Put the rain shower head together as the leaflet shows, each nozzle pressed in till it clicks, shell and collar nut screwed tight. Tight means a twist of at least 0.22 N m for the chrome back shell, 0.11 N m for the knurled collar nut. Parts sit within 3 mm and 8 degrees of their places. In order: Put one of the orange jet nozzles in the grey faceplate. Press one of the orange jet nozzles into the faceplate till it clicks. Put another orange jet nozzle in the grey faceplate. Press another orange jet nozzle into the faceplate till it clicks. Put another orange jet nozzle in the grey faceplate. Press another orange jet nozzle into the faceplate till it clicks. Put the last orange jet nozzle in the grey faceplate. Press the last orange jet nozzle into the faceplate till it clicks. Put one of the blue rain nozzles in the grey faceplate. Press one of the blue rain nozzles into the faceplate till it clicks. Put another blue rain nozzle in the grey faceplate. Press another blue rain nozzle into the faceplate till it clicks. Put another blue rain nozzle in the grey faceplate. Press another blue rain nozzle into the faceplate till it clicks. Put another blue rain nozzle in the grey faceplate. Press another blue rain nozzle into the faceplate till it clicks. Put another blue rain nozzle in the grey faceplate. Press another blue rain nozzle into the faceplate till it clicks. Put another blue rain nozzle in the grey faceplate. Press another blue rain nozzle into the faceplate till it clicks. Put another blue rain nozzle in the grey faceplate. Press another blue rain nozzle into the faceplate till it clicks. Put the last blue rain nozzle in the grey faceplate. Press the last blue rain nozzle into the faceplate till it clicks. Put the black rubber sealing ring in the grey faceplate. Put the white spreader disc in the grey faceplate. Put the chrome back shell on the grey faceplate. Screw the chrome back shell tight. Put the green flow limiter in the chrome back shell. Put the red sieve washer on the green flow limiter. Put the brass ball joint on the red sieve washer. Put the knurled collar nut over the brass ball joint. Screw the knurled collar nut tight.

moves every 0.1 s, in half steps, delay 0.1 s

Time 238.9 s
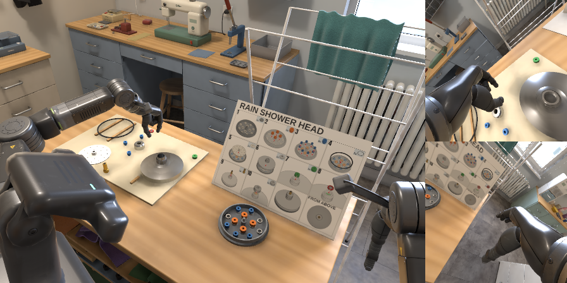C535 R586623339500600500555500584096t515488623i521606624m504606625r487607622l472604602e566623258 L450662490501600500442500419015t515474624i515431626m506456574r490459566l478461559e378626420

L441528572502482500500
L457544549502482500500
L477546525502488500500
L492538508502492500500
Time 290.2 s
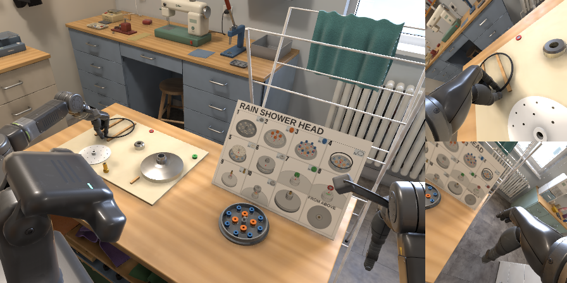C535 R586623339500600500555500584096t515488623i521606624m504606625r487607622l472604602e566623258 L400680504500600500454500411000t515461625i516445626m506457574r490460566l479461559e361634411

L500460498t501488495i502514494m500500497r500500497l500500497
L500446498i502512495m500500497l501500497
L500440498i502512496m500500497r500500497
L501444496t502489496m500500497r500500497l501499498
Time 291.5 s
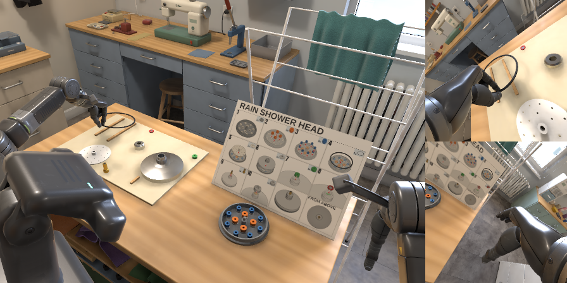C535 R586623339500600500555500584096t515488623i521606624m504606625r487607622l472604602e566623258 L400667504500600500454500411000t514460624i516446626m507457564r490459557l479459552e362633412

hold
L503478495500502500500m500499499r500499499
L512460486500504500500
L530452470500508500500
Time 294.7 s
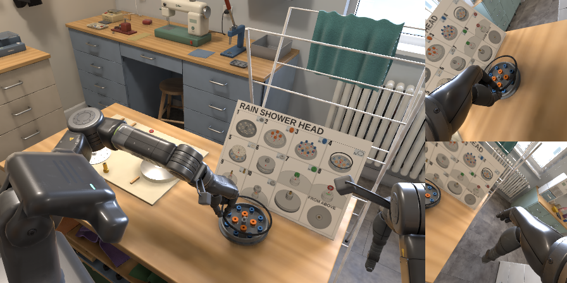C535 R586623339500600500555500584096t515488623i521606624m504606625r487607622l472604602e566623257 L517670394499600500405499469000t515460624i516446626m507455562r490458556l478458551e423621424

hold
L498498500
hold
hold
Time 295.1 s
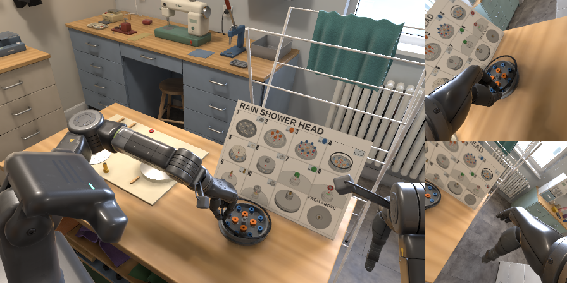C535 R586623339500600500555500584096t515488623i521606624m504606625r487607622l472604602e566623257 L517670394500600500405500469000t515460624i516446626m507455562r490458556l478458551e423622424

hold
L498498501
L495498503
hold
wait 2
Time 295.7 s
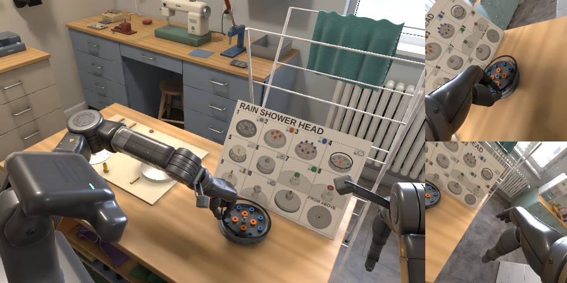C535 R586623339500600500555500584096t515488623i521606624m504606625r487607622l472604602e566623257 L516671394500600500405500469000t515460624i516446626m507455562r490458556l478458551e423622424

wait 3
L498510508501500496500
L496520516502500492500
L495526513502500492500e484514504
L495522505
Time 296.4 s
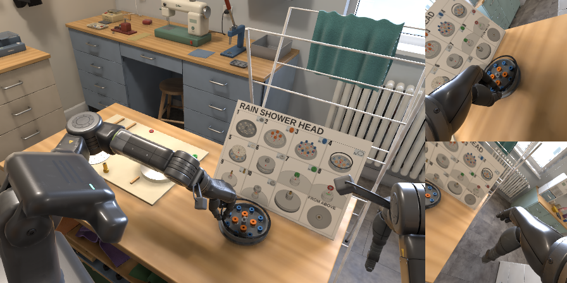C535 R586623339500600500555500584096t515488623i521606624m504606625r487607622l472604602e566623257 L516674396503600501405504469000t515460624i516446626m507455562r490458556l478458551e420624425

L494518499
L495514497
L494508499
L494504500
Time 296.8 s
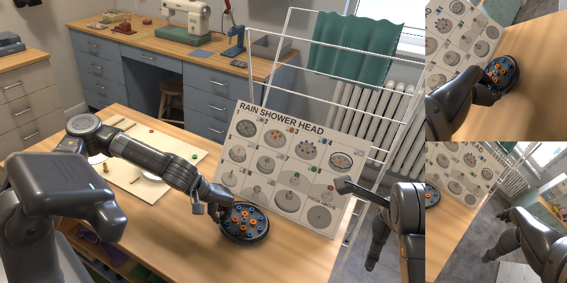C535 R586623339500600500555500584096t515488623i521606624m504606625r487607622l472604602e566623257 L515678396504600501405504469000t515460624i516446626m507455562r490458556l478458551e420626425

L494502499
L496500499
hold
hold
Lt501494498i501506498
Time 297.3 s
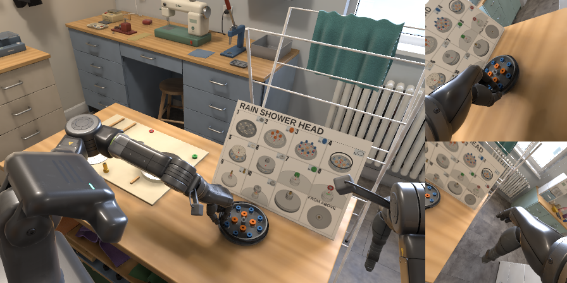C535 R586623339500600500555500584096t515488623i521606624m504606625r487607622l472604602e566623257 L515678396504600501405504469000t515461624i516445626m507455562r490458556l478458551e419626425

Lt500499500i500499500
Lt500501500
Lt500502500i500499500
Lt500502500i499498500
Lt500503500i499497500
Lt501508500i499490499m500501504r500500503l500501501
Li499489498r500501504l501502505
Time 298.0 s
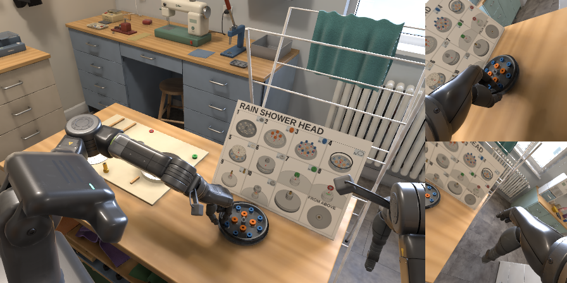C535 R586623339500600500555500584096t515488623i521606624m504606625r487607622l472604602e566623257 L515678396504600501405504469002t515465624i516442626m507455563r490458557l478459551e419626425

Li499489498m500501508r500503505l500501504
Lt500502500i499495499m500500505r500501505l500501503
L498492500500500502500i500501501m500500504r500500504l500500502
L498484500498500508500i500504501m500500502r500499503
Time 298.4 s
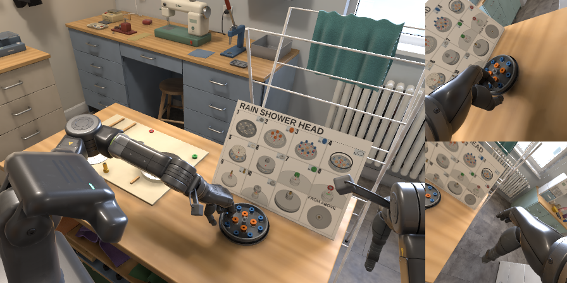C535 R586623339500600500555500584096t515488623i521606624m504606625r487607622l472604602e566623257 L515678396503600501405504469011t515470624i515432624m507456570r490460563l478460556e419626425

L506470501496500507500m500500502r500500502l501500502
L516458502m499500502r500500502
L534456504m499500502l500500502
L557462510m500500502r500500501
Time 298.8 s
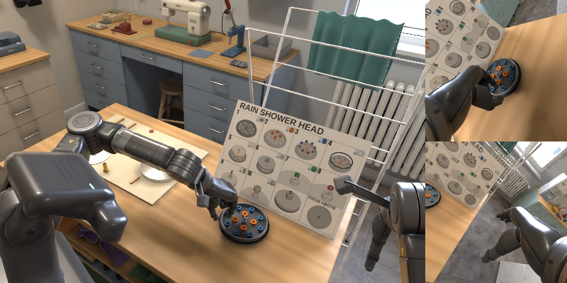C535 R586623339500600500555500584096t515488623i521606624m504606625r487607622l472604602e566623257 L520670397500600499405500469010t515470624i515435625m506456573r490459566l478460558e423622424

L555476510m500500502
L530488505e527492492
Ll501501501e505490497
hold
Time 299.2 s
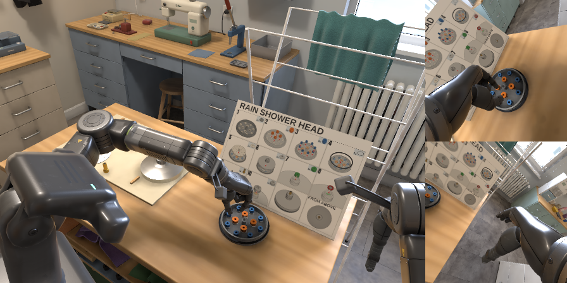C535 R586623339500600500555500584096t515488623i521606624m504606625r487607622l472604602e566623257 L526668398500600500405500469010t515470624i515435625m506457574r490460566l479461560e430620422

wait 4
L498498500
hold
hold
L488484507500498500500t500505500i500496500
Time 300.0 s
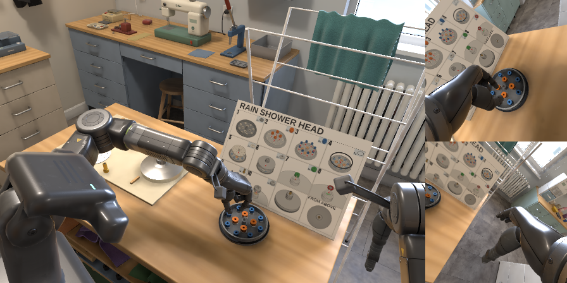C535 R586623339500600500555500584096t515488623i521606624m504606625r487607622l472604602e566623257 L526668398500600499405500469010t515470624i515435625m506457574r490460566l479461560e429620422

L473470516500496500500
L449468530500490500500
L426478541500484500500
L403488556500482500500
